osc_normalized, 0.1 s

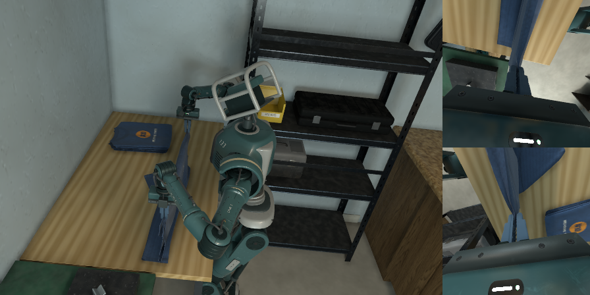R 302 -315 1059, -1 0 -100, 100 -2 -1, 4. L 311 305 1057, 1 0 -100, -100 0 -1, 3. Base. Camera 148 1272 2025, -2 -83 -55, -99 -4 9

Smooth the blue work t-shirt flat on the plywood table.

[-0.004, -0.002, 0.003, 0.000, 0.000, 0.000, 0.98, -0.004, 0.002, 0.000, 0.000, -0.001, -0.007, 0.97, 0.000, 0.000, 0.000]
